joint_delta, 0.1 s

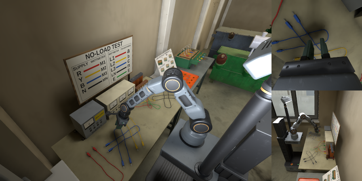R joints -24 33 109 29 21 -55, 501 228 99, 23 29 -93, 80 -60 1, 22. Torso joints 509. Base. Camera 67 616 872, 47 -63 -62, -79 -61 2

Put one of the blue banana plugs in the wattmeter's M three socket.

R440523466532533406500 B500500500
